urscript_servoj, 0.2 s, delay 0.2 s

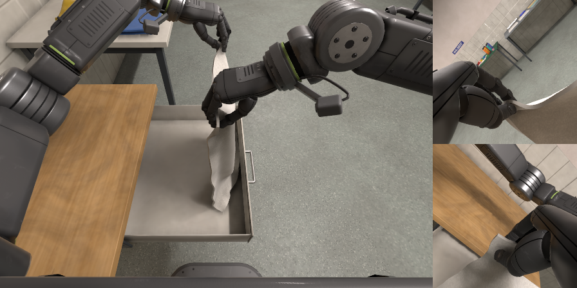R joints 92 49 -77 128 112 -49 -15, 360 -8 1059, -1 26 -96, -2 96 26, 0, tips 14 38 102, 13 50 106, 3 47 104, -11 43 102, -23 44 92. L joints 80 23 -59 69 112 -67 -51, 597 -7 1058, 8 -37 -92, -2 93 -38, 0, tips 16 -40 102, 20 -47 106, 3 -43 103, -10 -41 102, -23 -42 91. Torso joints 674. Base. Head 0 55. Camera 126 0 1333, 57 0 -82, 0 -100 0
servoj([1.6009, 0.8547, -1.3463, 2.2272, 1.9514, -0.8618, -0.2646]) # right
rq_move(255) # right
set_thumb([0.014, 0.038, 0.102]) # right
set_index([0.013, 0.050, 0.106]) # right
set_middle([0.003, 0.047, 0.104]) # right
set_ring([-0.011, 0.043, 0.102]) # right
set_little([-0.023, 0.044, 0.092]) # right
servoj([1.3880, 0.3971, -1.0375, 1.2042, 1.9462, -1.1658, -0.8829]) # left
rq_move(255) # left
set_thumb([0.016, -0.040, 0.102]) # left
set_index([0.020, -0.047, 0.106]) # left
set_middle([0.003, -0.043, 0.103]) # left
set_ring([-0.010, -0.041, 0.102]) # left
set_little([-0.023, -0.042, 0.091]) # left
set_torso([0.674])
set_base([0.000, 0.000, 0.0000])
set_head([0.0015, 0.9612])

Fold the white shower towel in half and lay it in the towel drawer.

servoj([1.6278, 0.7442, -1.3945, 2.2022, 1.8480, -0.8451, -0.1480]) # right
set_thumb([0.016, 0.061, 0.089]) # right
set_index([0.017, 0.030, 0.097]) # right
set_middle([0.004, 0.040, 0.101]) # right
set_ring([-0.011, 0.042, 0.102]) # right
servoj([1.3613, 0.4641, -1.0213, 1.2369, 1.9572, -1.1981, -0.9199]) # left
set_thumb([0.017, -0.065, 0.087]) # left
set_index([0.016, -0.028, 0.097]) # left
set_middle([0.004, -0.038, 0.101]) # left
set_head([0.0009, 0.9598])
